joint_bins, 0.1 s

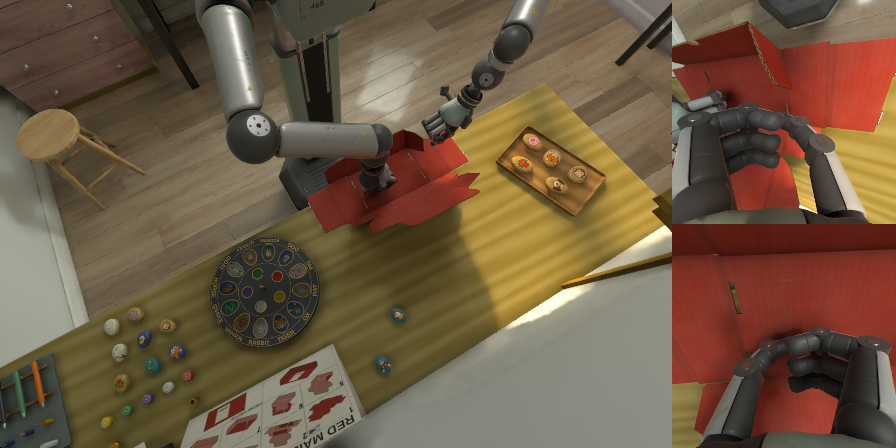R joints 81 21 -113 100 -61 -12 76, 445 -59 17, 1 7 -100, 0 100 7, 0, tips 0 2 142, 23 11 108, 0 12 108, -23 11 108. L joints 86 57 -109 118 -49 0 42, 432 161 103, 2 -42 -91, 26 88 -40, 0, tips 0 0 145, 23 -11 109, 0 -11 108, -23 -11 109. Torso joints 773. Base. Camera 804 -358 976, -31 13 -94, 49 87 -4

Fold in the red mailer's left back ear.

127 128 127 127 129 127 127 52 128 128 128 128 128 128 128 128 128 128 128 128 126 125 124 111 135 140 86 0 128 128 128 128 128 128 128 128 128 128 128 128 130 128 128 128
